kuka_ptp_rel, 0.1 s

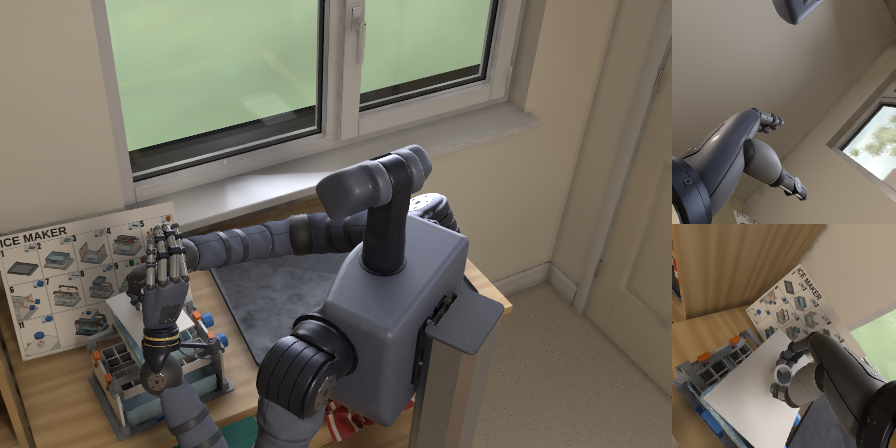R joints 60 3 -65 89 20 -99 71, 565 62 253, 1 2 -100, 99 -11 1, 27, tips 16 25 124, 23 66 126, 6 68 125, -10 42 56, -22 42 51. L joints 1 14 7 138 -26 30 51, 393 168 589, 73 -49 47, 56 4 -83, 96, tips 15 12 123, 21 -106 124, 4 -106 125, -13 -107 122, -28 -104 102. Torso joints 813. Base. Camera -403 930 1532, 39 -66 -64, -85 -53 3

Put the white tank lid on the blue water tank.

R: PTP_REL {A1 -0.01, A2 -0.32, A3 0.09, A4 -0.46, A5 0.22, A6 -0.62, A7 0.12}
R: GRIP(12.5)
